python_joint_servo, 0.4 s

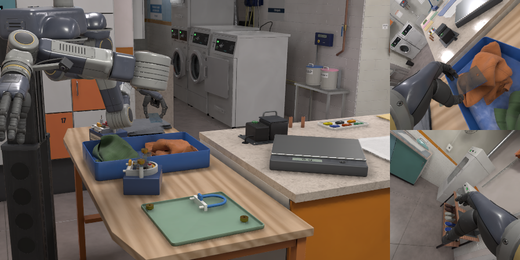R joints 37 90 76 123 -43 -85 -75, 82 -628 425, 0 -34 -94, 14 -93 34, 96, tips 15 -12 123, 21 106 124, 4 106 125, -13 107 122, -28 104 102. L joints 58 25 28 95 25 -104 -64, 260 566 191, 1 -1 -100, -98 -21 0, 46, tips 15 -15 124, 24 -76 125, 7 -77 125, -10 -43 56, -22 -42 51. Torso joints 706. Base. Camera 451 -1596 699, 0 97 -26, 100 1 1
right.servo_j([0.638, 1.573, 1.318, 2.145, -0.759, -1.491, -1.315])
right.gripper.move(0.096)
right.move_thumb(0.015, -0.012, 0.123)
right.move_index(0.021, 0.106, 0.124)
right.move_middle(0.004, 0.106, 0.125)
right.move_ring(-0.013, 0.107, 0.122)
right.move_little(-0.028, 0.104, 0.102)
left.servo_j([1.017, 0.435, 0.488, 1.650, 0.438, -1.817, -1.118])
left.gripper.move(0.046)
left.move_thumb(0.015, -0.015, 0.124)
left.move_index(0.024, -0.076, 0.125)
left.move_middle(0.007, -0.077, 0.125)
left.move_ring(-0.010, -0.043, 0.056)
left.move_little(-0.022, -0.042, 0.051)
torso.move(0.706)
base.move(0.000, 0.000, 0.000)

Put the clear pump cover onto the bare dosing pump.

left.servo_j([1.226, 0.585, 0.531, 1.448, 0.350, -1.786, -1.219])
left.gripper.move(0.032)
left.move_thumb(0.016, -0.024, 0.123)
left.move_index(0.023, -0.073, 0.124)
left.move_middle(0.007, -0.072, 0.124)
left.move_ring(-0.011, -0.042, 0.056)
left.move_little(-0.021, -0.041, 0.051)
